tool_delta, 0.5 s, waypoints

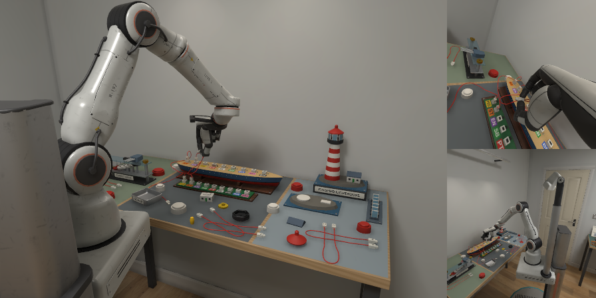R -97 384 1222, -18 97 18, -30 -23 93, 0, tips 25 51 153, 26 80 157, 9 64 89, -14 61 79, -31 59 72. Base. Camera 534, -1 29 96, 100 2 0

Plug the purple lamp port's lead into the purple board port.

R442553541521524504500t501504499i501495498m500500500r500500500l501500500 B500499500
